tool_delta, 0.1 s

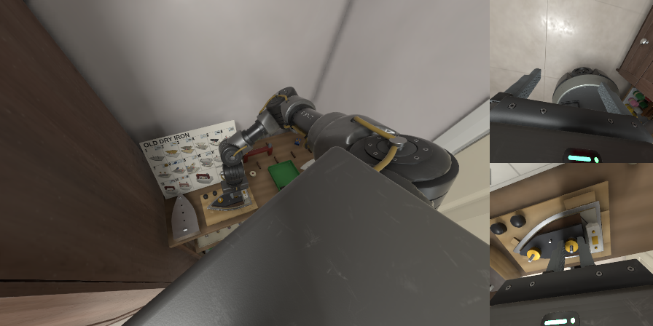R -43 750 344, 0 100 0, 95 0 31, 24. L -277 1039 -445, 0 100 0, -32 0 95, 110. Base. Head -40 55. Camera 1609, 0 82 57, 100 0 0

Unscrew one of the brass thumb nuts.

R499501499500500436494 L500500500 B500500500
